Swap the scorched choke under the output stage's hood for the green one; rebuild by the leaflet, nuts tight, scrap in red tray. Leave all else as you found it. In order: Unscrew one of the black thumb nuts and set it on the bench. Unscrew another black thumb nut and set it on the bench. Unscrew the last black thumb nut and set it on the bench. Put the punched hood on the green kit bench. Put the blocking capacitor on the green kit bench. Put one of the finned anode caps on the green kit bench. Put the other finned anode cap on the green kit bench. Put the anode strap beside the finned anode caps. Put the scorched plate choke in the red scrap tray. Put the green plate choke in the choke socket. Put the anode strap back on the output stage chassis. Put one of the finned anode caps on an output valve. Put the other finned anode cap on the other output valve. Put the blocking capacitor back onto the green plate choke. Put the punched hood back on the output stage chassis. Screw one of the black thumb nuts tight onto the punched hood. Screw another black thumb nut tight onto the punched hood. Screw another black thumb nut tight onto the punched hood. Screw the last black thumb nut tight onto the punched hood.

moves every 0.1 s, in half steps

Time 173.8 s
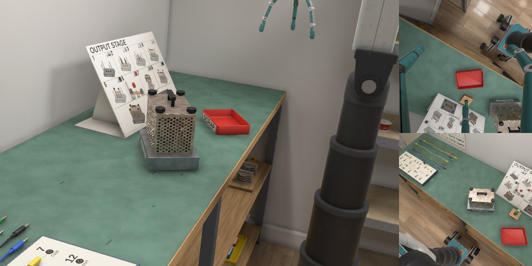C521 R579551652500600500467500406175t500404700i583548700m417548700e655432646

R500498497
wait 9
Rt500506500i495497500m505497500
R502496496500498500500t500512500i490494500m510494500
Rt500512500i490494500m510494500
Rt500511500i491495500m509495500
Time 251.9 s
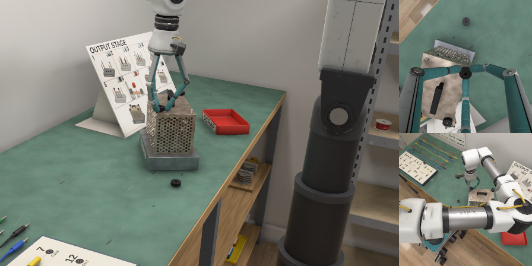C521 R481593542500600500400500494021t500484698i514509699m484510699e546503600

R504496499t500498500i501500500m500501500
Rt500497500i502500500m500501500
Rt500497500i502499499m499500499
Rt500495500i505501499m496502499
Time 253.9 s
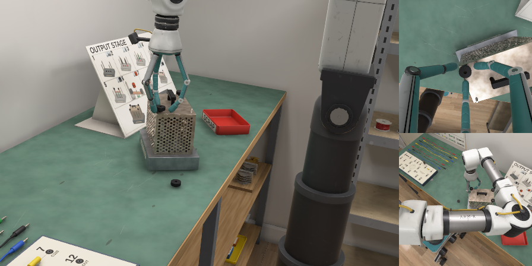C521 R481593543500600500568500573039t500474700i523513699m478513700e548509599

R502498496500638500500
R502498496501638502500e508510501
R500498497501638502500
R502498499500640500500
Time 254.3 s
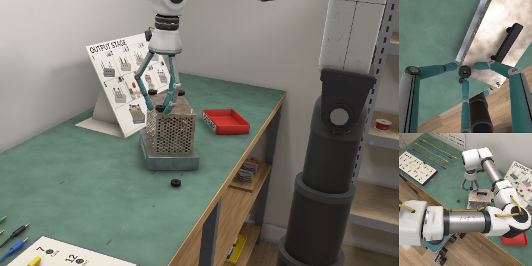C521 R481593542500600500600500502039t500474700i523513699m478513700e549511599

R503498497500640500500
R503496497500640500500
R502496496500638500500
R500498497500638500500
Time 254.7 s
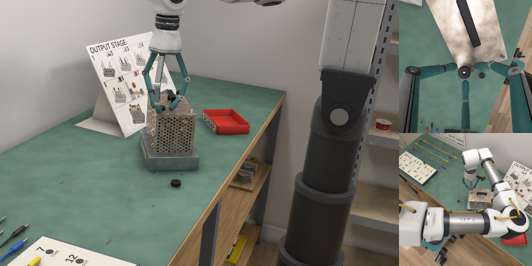C521 R481593542500600500570500429039t500474700i523513699m478513700e550514598

R500498497500638500500t500504500i496498500m503498500e506510498
R500498497500640500500t500506499i494497499m507496498
R500496497500640500500t500502500i499500500m502499500
R502498496500638500500t500503499i497499499m503498499
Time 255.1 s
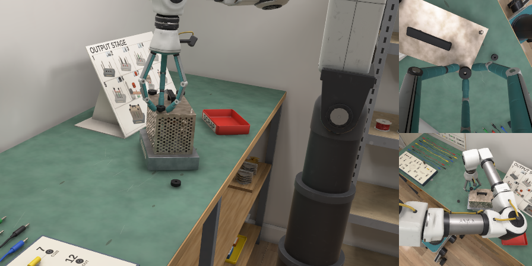C521 R481593542500600500496500400030t500479699i519511699m482511699e551516597

R503498497500614500500t500508498i491495498m509495498
R503498497500574500500t500515495i481489494m518489493
Rt500518494i477487491m524486490
Rt500512496i484492494m519487492
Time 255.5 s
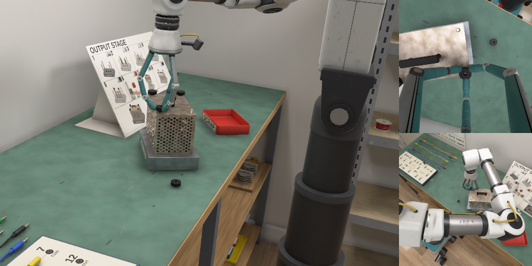C521 R481593542500600500456499410019t500485697i513506697m486510698e551519597

Rt500508498i489495496m514489494
Ri489496496m514488494
Ri488496496
Rt500511497i486495495m517487493
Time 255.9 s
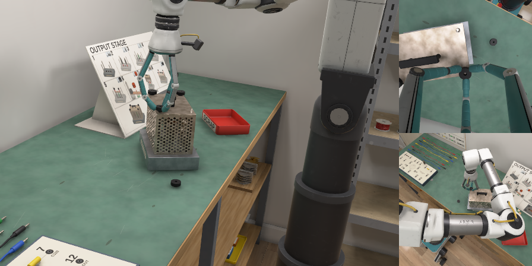C521 R481593542500600500456499410019t500485698i513507697m485510698e551519597

R502498499502494499500t500514495i482492493m521485491
R500498497502456499500t500515495i481491492m522484490
R500498497500412500500t500512496i483493494m520485492
R500498497500378500500t500508498i489495496m515489494
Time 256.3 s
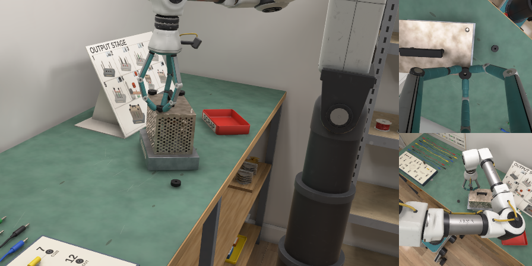C521 R481593542500600500484500401019t500485697i512508697m484509698e551518597

R500498497500366500500
R500498497500362500500
R500498497500360500500t500509497i490495496m516491494e499476508
R502498496500360500500t500511496i487494495m519490493
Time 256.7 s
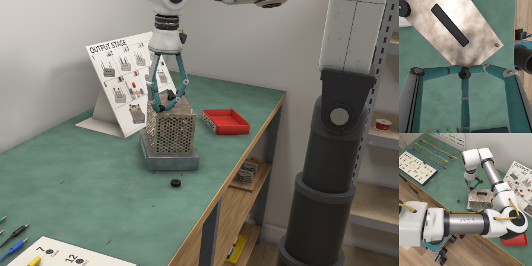C521 R481593543500600500560500420019t500484698i512508697m484508698e550515598

R502498496500360500500t500514495i485492494m521489491
R503498495500362500500t500516494i482491493m523487490
R503498495500360500500
R503498495500360500500
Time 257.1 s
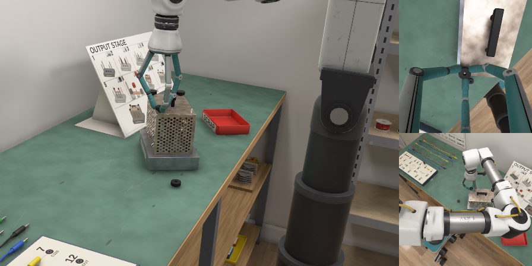C521 R481593543500600500599500488019t500484698i512507697m485508698e549512598

R505498493500360500500i482492493
R505496493500360500500
R505496493500360500500e499480506
R505498493502360499500
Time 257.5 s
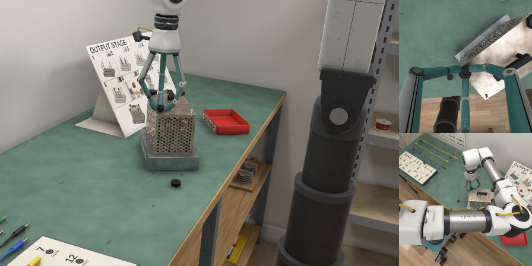C521 R480593543499600500577500564019t500484698i513507697m486509698e548510599

R506498495502360499500
R506498495502362499500
R507498497499362498500
R507498497499360498500
